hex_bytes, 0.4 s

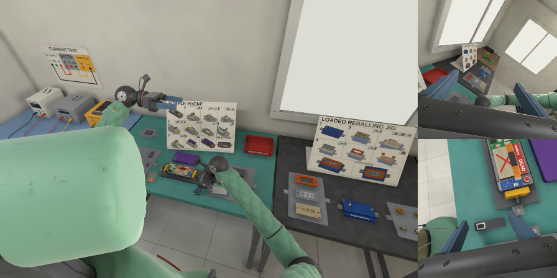R -88 871 627, -49 86 15, 29 0 96, 78. L -149 450 723, 99 12 -11, -6 -33 -94, 110. Base. Camera 916, -3 67 74, 100 4 0

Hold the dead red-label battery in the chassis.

B3C99E7868008008004B5800800800800800800000800800800
